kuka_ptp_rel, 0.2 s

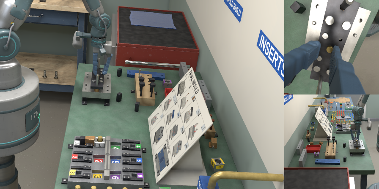R joints -43 26 125 0 29 -59, 347 295 113, 0 1 -100, -98 -20 0, 23. Torso joints 276. Base. Camera 741 -1396 967, -9 87 -48, 98 16 11

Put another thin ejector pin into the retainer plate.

PTP_REL {A1 1.12, A2 1.84, A3 -6.01, A4 0.00, A5 4.21, A6 -1.11}
GRIP(20.4)
